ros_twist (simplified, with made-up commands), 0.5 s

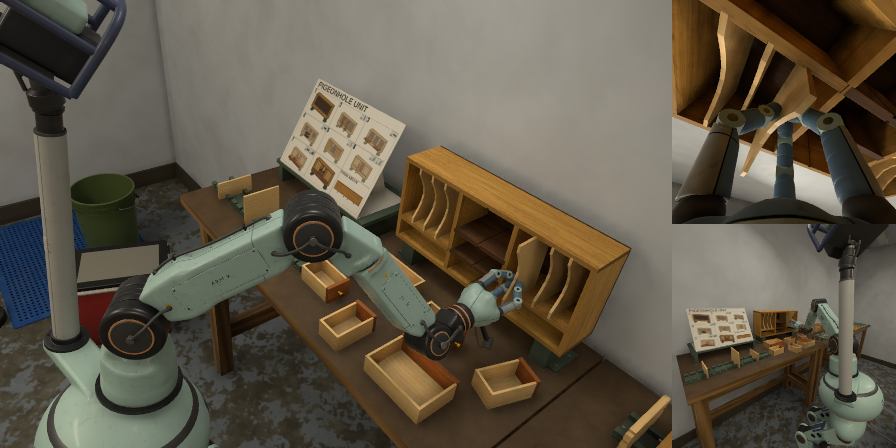R 604 -447 194, 97 -22 13, 22 98 0, 1, tips 0 -11 146, 4 5 145, -6 5 144. Base. Camera -341 -728 943, 63 53 -57, 68 -73 6

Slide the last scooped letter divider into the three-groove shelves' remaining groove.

twist: {linear: {x: 0.089, y: -0.015, z: 0.000}, angular: {x: 0.00, y: 0.00, z: 0.00}}
gripper: {position: 0.008}
thumb: {thumb_x: 0.000, thumb_y: 0.000, thumb_z: 0.000}
index: {index_x: 0.000, index_y: 0.000, index_z: 0.000}
middle: {middle_x: 0.000, middle_y: 0.000, middle_z: 0.000}
cmd_vel: {linear: {x: 0.000, y: 0.000}, angular: {z: 0.000}}
